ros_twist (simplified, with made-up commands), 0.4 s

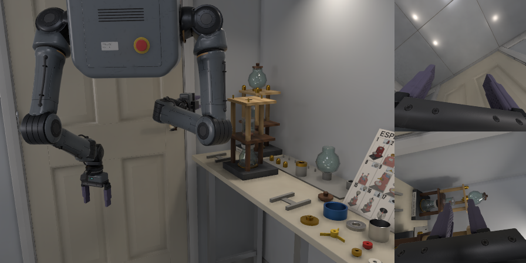R 438 -199 1118, 90 -43 -1, 2 1 100, 30. L 200 215 746, 0 0 -100, 34 94 0, 94. Base. Camera -1198 -258 1357, 97 4 -22, 4 -100 -2

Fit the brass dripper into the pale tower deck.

right_twist: {linear: {x: -0.041, y: -0.082, z: -0.172}, angular: {x: -0.27, y: 0.48, z: -0.09}}
right_gripper: {position: 0.030}
left_twist: {linear: {x: 0.000, y: 0.000, z: 0.000}, angular: {x: 0.00, y: 0.00, z: 0.00}}
left_gripper: {position: 0.094}
cmd_vel: {linear: {x: 0.000, y: 0.000}, angular: {z: 0.000}}
